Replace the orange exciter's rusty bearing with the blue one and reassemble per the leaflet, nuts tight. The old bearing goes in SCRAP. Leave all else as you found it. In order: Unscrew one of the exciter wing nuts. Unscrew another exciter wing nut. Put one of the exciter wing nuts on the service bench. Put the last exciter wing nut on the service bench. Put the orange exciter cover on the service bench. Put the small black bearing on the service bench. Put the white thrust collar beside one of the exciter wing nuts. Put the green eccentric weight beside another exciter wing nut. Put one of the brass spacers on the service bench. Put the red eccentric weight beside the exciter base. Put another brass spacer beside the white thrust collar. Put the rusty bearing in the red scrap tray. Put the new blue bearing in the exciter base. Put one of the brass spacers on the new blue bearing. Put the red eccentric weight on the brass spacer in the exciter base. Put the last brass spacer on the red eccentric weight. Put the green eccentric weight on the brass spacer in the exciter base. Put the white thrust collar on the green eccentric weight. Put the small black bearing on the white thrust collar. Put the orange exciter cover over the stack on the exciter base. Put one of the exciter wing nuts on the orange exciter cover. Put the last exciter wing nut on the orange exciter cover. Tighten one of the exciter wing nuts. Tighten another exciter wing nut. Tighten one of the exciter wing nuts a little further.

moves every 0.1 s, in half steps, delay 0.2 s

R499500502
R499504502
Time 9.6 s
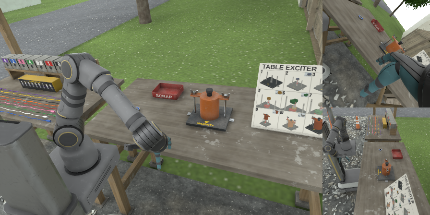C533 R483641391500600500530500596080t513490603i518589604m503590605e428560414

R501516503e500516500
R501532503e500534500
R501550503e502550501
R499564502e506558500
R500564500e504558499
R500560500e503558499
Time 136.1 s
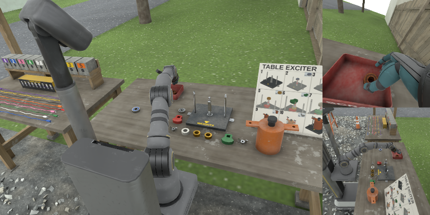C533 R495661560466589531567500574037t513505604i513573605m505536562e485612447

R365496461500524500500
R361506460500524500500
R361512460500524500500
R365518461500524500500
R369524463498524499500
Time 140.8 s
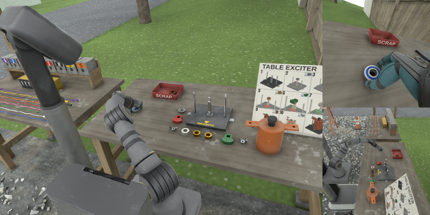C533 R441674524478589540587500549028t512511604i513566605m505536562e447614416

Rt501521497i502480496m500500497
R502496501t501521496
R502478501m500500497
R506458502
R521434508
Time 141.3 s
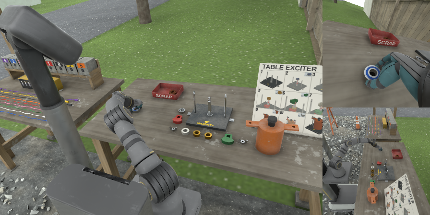C533 R441674524478589540587500549025t512512604i513565605m506536558e447614416

R542418513m500500498
R568412512
R590412503
R605418492m500501498
R615426482
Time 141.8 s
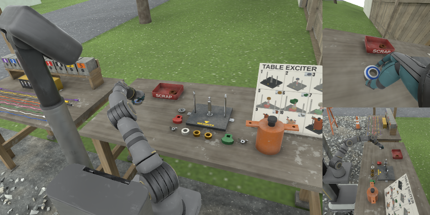C533 R448661526478589540587500549025t512513604i513565605m506536555e451610416

R622434476
R625440473
R625446467
R626450465
R627454461
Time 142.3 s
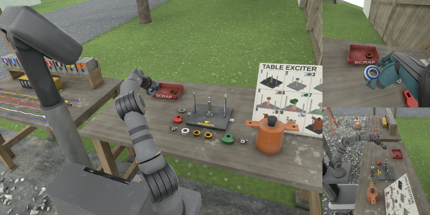C533 R472646522478589540587500549026t512513604i513565605m506537553e461598411

R628456459
R627462455
R628464453
R627470450
R627472449
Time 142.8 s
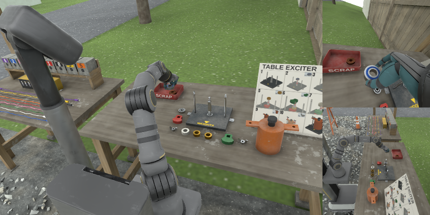C533 R497638514478589540587500549026t512513604i513565605m506537553e472590404

R626478446
R628484442
R625492437
R620502433
R608516433
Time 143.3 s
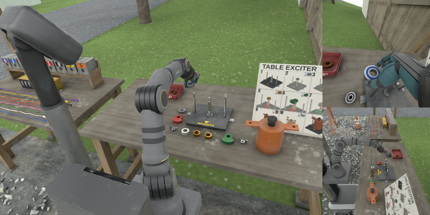C533 R523633503478589540587500549026t512513604i513565605m506537553e482586398

R588528434
R559536445
R533538457
R514528473
hold
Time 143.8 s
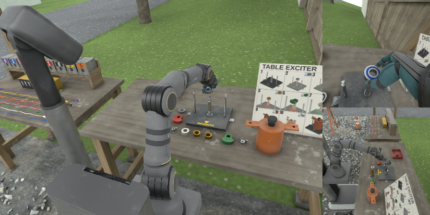C533 R542638490478589540587500549026t512513604i513565605m506537553e488585393

hold
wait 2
R497506503
R496514505
R496524505500502500500
R497532501
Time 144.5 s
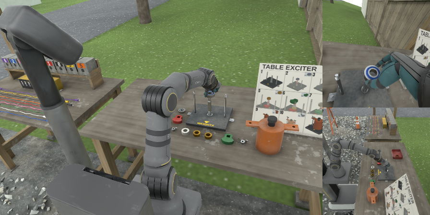C533 R543641488478589540587500549026t512513604i513565605m506537553e488584391

R500542500
R500550500
R502560501
R503568499
R503572499
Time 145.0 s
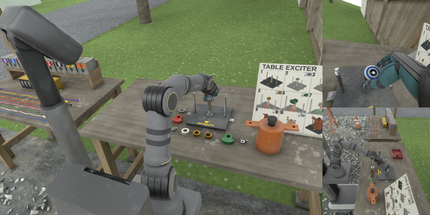C533 R542648489478589540588500548026t512513604i513565605m506537553e489585393

R500574500
R500568500
R500560500
R500548500
R500536500
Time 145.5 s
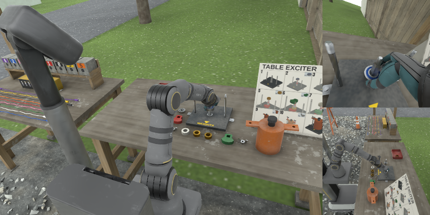C533 R542662489478589540588500548026t512513604i512565605m506537553e491587397

R500522500
hold
hold
hold
Rt501510499i501490499
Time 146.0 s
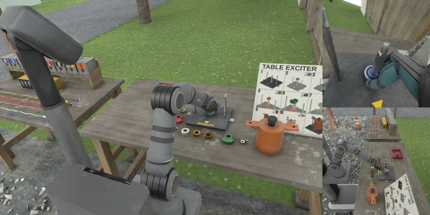C533 R542669489478589540588500548026t512513604i512565605m506537553e494589399

Rt499500500i500499500
Rt500499500i500501500
Rt500498500i500501500
Rt500498500i500502500
Rt500498500i500502500
Rt500495500i500506500m500499504
Rt501496500i501504500m500500505
Ri500503500m500500505
Rm500500505
R502488501t500498500i500502500m500500504
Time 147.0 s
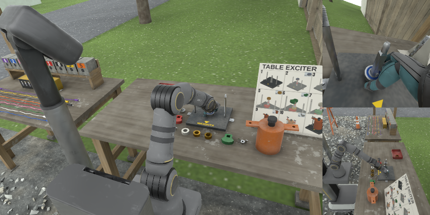C533 R542670489478589540588500548036t512506605i513572606m506537557e494589399

R502470501t500498500m500500503
R502442501
R501416498
R501398498m500500501
R501388498
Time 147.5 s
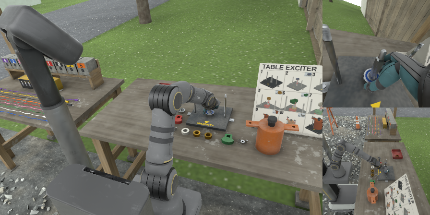C533 R542664489478589540588500548038t512504605i513574606m506537562e492588398

R499394497t500504500i500496500
R495408492
R482438472t500504500
R467468450t500504500i500497500
R451496425t500501500i500499500
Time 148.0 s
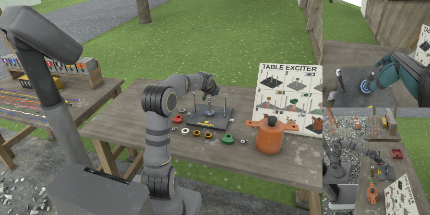C533 R542643488478589540588500548034t512507605i513571606m506537562e488584392

R436520406t500504500i500495500
R431540396t501500500i500500499
R430558395t500499500i500501500
R434574406
R444588420t500499500
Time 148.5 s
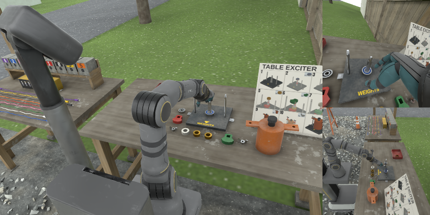C533 R529646469479589540588499548030t513510605i513568605m506537562e483579370

R458588440
R473578463
R485556482
R494532493
hold
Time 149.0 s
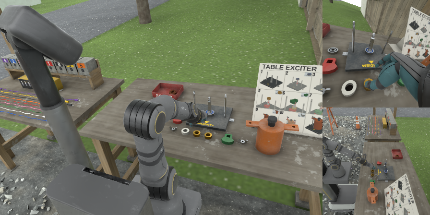C533 R521661457479589540588500548031t513509605i513570606m506537562e480580364

hold
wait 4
R501500503
R503500503
hold
hold
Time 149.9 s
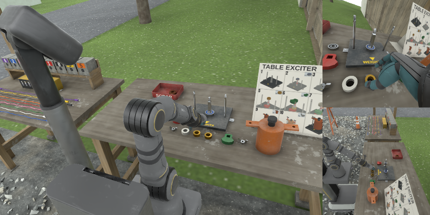C533 R520664457478589540588500548031t513509605i513570606m506537562e479579366

hold
R503518499
R503538499
R503548497500498500500
R503548497e498502542
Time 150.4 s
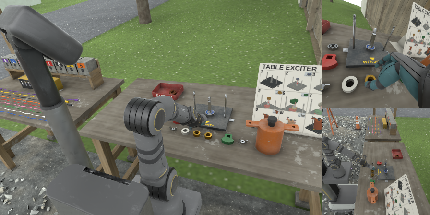C533 R521665457478589540588500548031t513509605i513570606m506537562e480579366

R501540498e500502534
R500532500e505502527
R502522501e508500518
hold
hold
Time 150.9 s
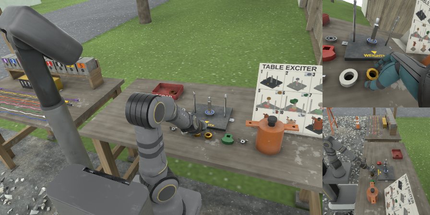C533 R521673457478589540587500549031t513509605i513570606m506537562e480580374

hold
R500500500
Rt500503500i500498500
Rt500505500i500496500
Rt500505500i500496500
Rt500504500i500495500
Rt500504500i500495500
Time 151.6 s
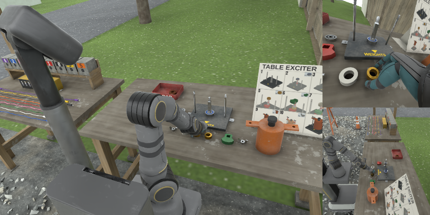C533 R521674457478589540587500549028t513511605i513568606m506537562e480580375

Rt500504500i500494500
Rt500504500i500494500
Rt500504500i500494500
Rt500503499i500496499
Rt500510498i501489497m500500498
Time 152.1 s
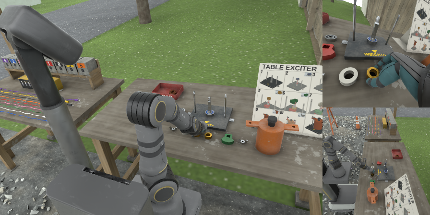C533 R521674457478589540587500549019t513517605i513561606m506537562e480580375

Rt501517496i502483495m500500497
Rt502520495i503481494
Rt502520495i503481494m500500497
hold
R502498501m500500497
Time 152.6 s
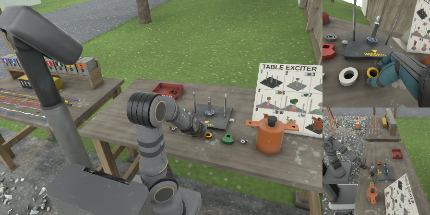C533 R521674457478589540587500549017t513518604i513558605m506537560e480580375

R500488500
R499476502
R499468502m500500498
R501462504
R499458508e514500462
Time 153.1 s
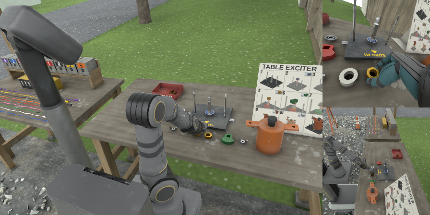C533 R521673457478589540587500549017t513518604i513558605m506537556e479580374

R497456514m500500498e517500464
R496456516e518500468
R497454520e513500475
R502440535e514500486
R512420555
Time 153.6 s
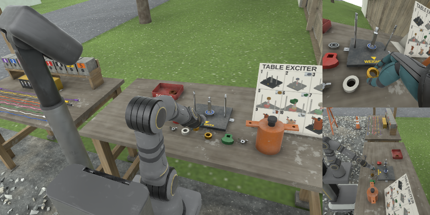C533 R520665459478589540587500549017t513518604i513558605m506537554e481579367

R526410575
R538410588
R552420596502500501500
R564430598
R573446591
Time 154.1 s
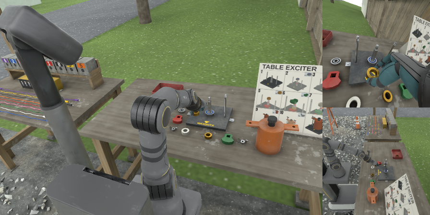C533 R523650470478589539588500548017t513518604i513558605m506537553e483579370

R577464579
R572482554
R561498531
R541506511
hold
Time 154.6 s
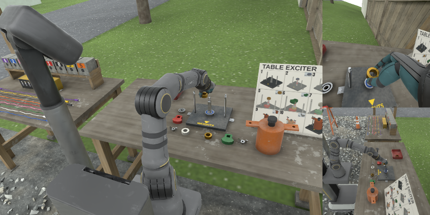C533 R537639487478589540587500548017t513518604i513558605m506537553e484583389

hold
hold
hold
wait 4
R502510501
R502524501
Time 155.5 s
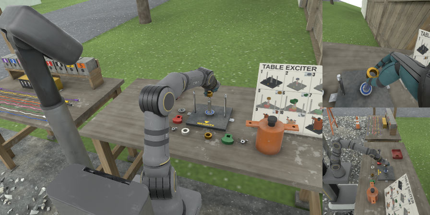C533 R542640489478589540588500548017t513518604i513558605m506537553e486584392

R502536501
R502542501
R503548499
R503558499
R501568498
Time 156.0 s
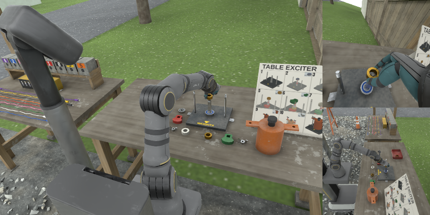C533 R542645489478589540587500548017t513518604i513558605m506537553e487585393

R501572498
R501570498
R503564499
R502550501
R500538500
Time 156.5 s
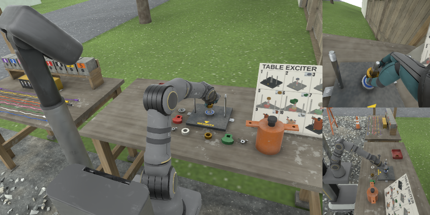C533 R542658488478589540588500548017t513518604i513558605m506537553e489586396

R500522500
hold
hold
hold
Rt502515496i502486496m500501499
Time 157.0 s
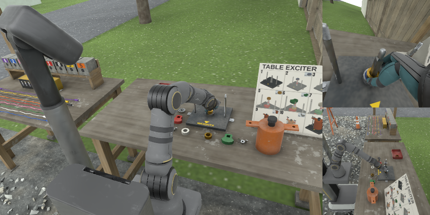C533 R542666489478589540587500548016t513518604i513558605m506537553e492588398

Rt501505499i501495499m500501500
Rt500499500i500501500m500499500
Rt500499500i500501500m500499501
Rt500498500i500501500
Rt500498500i500502500
Rt500495500i500506500m500500501
Ri500506500m500500505
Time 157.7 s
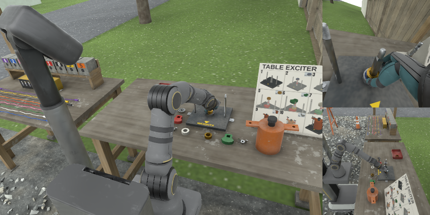C533 R542666489478589540587500548020t513516604i513561605m506537554e492588398

Rt500498500i500504500
Ri500501500m500500505
R500496500t500498500i500502500m500500504
R500480500
R500458500t500499500m500500502
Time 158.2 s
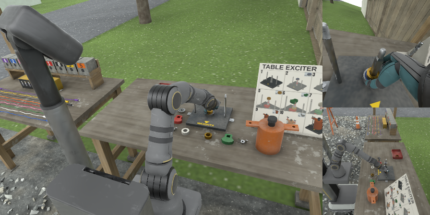C533 R542666489478589540587500548027t513512604i513566605m506536559e492588398

R502430501
R502406501
R501392498
R498390495500498500500
R487414472498490499500
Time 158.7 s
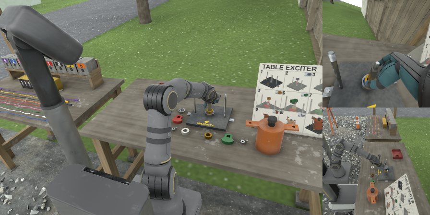C533 R542654489478589540587500549029t513511604i513568605m506536562e489586396

R469446450498480499500
R440482448498470499500
R413504464498464499500
R392526492496460499500
R380540514496456499500
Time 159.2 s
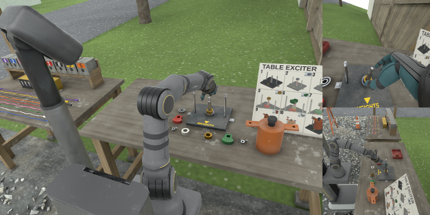C533 R536641482474589537582500558029t513511604i513568605m506536562e486582386

R378554530498456499500
R382562538498456499500
R394572540498456499500
R409576539498458499500
R436570530498466499500
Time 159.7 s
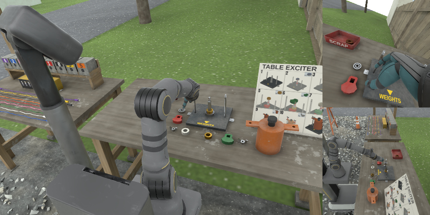C533 R512651485466590526560500580029t513511604i513568605m506536562e484581383

R461558520500476500500
R481538510500486500500
hold
hold
hold
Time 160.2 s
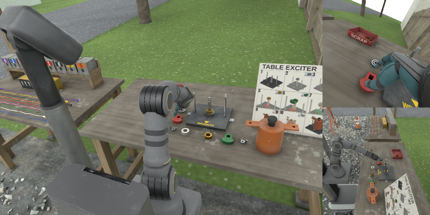C533 R501663490462591518544500590029t513511604i513568605m506536562e486584392

hold
Rt500499500i500501500m499500501
Rt500495501i501507501m499501510
Rt500487501i504514501m499512529
Rt500483499i506517499m499537539
Rt500485498i506513498m501549531
Rm501541513
